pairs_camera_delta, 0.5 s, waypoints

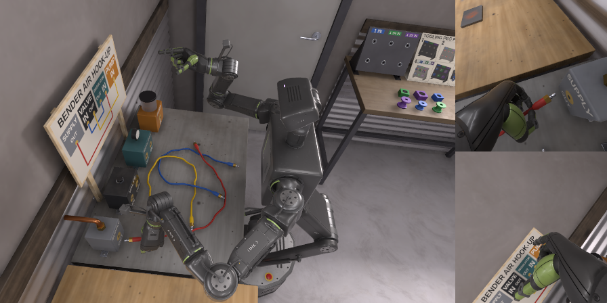R -203 -314 972, -78 39 -49, -59 -71 38, 72, tips 15 -12 123, 15 105 124, 6 44 74, -10 40 66, -22 39 60. L -302 317 1002, -40 29 87, -1 -95 31, 0, tips 18 -36 106, 19 -54 109, 6 -46 62, -10 -43 56, -22 -42 51. Base. Camera 1911, 9 -64 -76

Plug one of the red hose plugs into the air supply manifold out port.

R: position x=+0 y=+0 z=+0 grip=-1 thumb thumb_x=+0 thumb_y=+0 thumb_z=+0 index index_x=+0 index_y=+0 index_z=+0 middle middle_x=+0 middle_y=+0 middle_z=+0 ring ring_x=+0 ring_y=+0 ring_z=+1 little little_x=+0 little_y=-1 little_z=+0 | L: position x=+0 y=-1 z=+1 grip=+1 thumb thumb_x=+1 thumb_y=-13 thumb_z=-7 index index_x=+3 index_y=+14 index_z=-8 middle middle_x=+0 middle_y=+0 middle_z=+0 ring ring_x=-1 ring_y=+0 ring_z=+0 little little_x=+0 little_y=+0 little_z=+0 | base forward=+0 left=+0 turn_left=+0.0
